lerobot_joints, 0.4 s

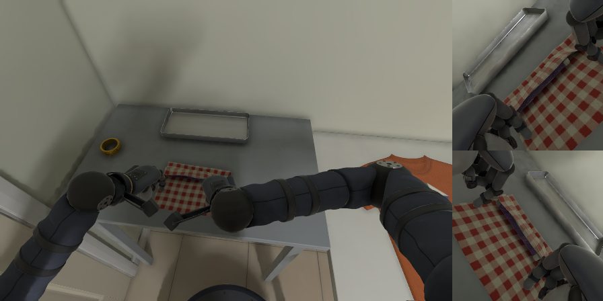R joints 55 21 -91 125 18 -96 84, 374 21 32, 0 0 -100, 97 24 0, 17, tips 15 24 124, 15 70 125, 6 44 74, -10 40 66, -21 39 60. L joints 2 35 -20 133 26 -81 17, 408 175 32, -1 1 -100, -92 39 1, 17, tips 15 -25 124, 15 -70 125, 6 -43 74, -10 -40 66, -21 -39 60. Torso joints 698. Base. Camera 125 -3 583, 61 -2 -79, -4 -100 0
{"right_j1.pos": 55.0, "right_j2.pos": 20.7, "right_j3.pos": -91.1, "right_j4.pos": 125.5, "right_j5.pos": 18.4, "right_j6.pos": -95.6, "right_j7.pos": 84.4, "right_grip.pos": 18, "right_thumb_x.pos": 15.2, "right_thumb_y.pos": 24.3, "right_thumb_z.pos": 123.8, "right_index_x.pos": 15.2, "right_index_y.pos": 69.7, "right_index_z.pos": 125.2, "right_middle_x.pos": 6.4, "right_middle_y.pos": 43.6, "right_middle_z.pos": 73.8, "right_ring_x.pos": -9.7, "right_ring_y.pos": 39.9, "right_ring_z.pos": 65.8, "right_little_x.pos": -21.0, "right_little_y.pos": 39.0, "right_little_z.pos": 59.8, "left_j1.pos": 1.9, "left_j2.pos": 35.0, "left_j3.pos": -20.0, "left_j4.pos": 133.3, "left_j5.pos": 26.4, "left_j6.pos": -81.4, "left_j7.pos": 16.6, "left_grip.pos": 18, "left_thumb_x.pos": 14.8, "left_thumb_y.pos": -24.6, "left_thumb_z.pos": 124.4, "left_index_x.pos": 14.8, "left_index_y.pos": -69.7, "left_index_z.pos": 125.0, "left_middle_x.pos": 6.3, "left_middle_y.pos": -43.4, "left_middle_z.pos": 74.3, "left_ring_x.pos": -9.9, "left_ring_y.pos": -40.2, "left_ring_z.pos": 66.4, "left_little_x.pos": -21.1, "left_little_y.pos": -39.1, "left_little_z.pos": 59.9, "t1.pos": 698.5, "forward.pos": 0.0, "left.pos": 0.0, "turn_left.pos": 0.0}

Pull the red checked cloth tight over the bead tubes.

{"right_j1.pos": 53.5, "right_j2.pos": 21.1, "right_j3.pos": -92.4, "right_j4.pos": 123.6, "right_j5.pos": 16.0, "right_j6.pos": -93.1, "right_j7.pos": 84.4, "right_grip.pos": 18, "right_thumb_x.pos": 15.2, "right_thumb_y.pos": 24.4, "right_thumb_z.pos": 124.2, "right_index_x.pos": 14.7, "right_index_y.pos": 69.0, "right_index_z.pos": 125.1, "right_middle_x.pos": 6.0, "right_middle_y.pos": 43.8, "right_middle_z.pos": 73.3, "right_ring_x.pos": -9.8, "right_ring_y.pos": 40.3, "right_ring_z.pos": 65.6, "right_little_x.pos": -20.8, "right_little_y.pos": 38.9, "right_little_z.pos": 59.9, "left_j1.pos": 0.2, "left_j2.pos": 34.7, "left_j3.pos": -20.9, "left_j4.pos": 131.2, "left_j5.pos": 24.6, "left_j6.pos": -78.0, "left_j7.pos": 15.9, "left_grip.pos": 18, "left_thumb_x.pos": 14.8, "left_thumb_y.pos": -24.3, "left_thumb_z.pos": 124.2, "left_index_x.pos": 15.2, "left_index_y.pos": -69.2, "left_index_z.pos": 125.1, "left_middle_x.pos": 6.2, "left_middle_y.pos": -43.5, "left_middle_z.pos": 73.6, "left_ring_x.pos": -9.9, "left_ring_y.pos": -40.2, "left_ring_z.pos": 66.4, "left_little_x.pos": -20.9, "left_little_y.pos": -39.2, "left_little_z.pos": 60.1, "t1.pos": 698.5, "forward.pos": 0.0, "left.pos": 0.0, "turn_left.pos": 0.0}
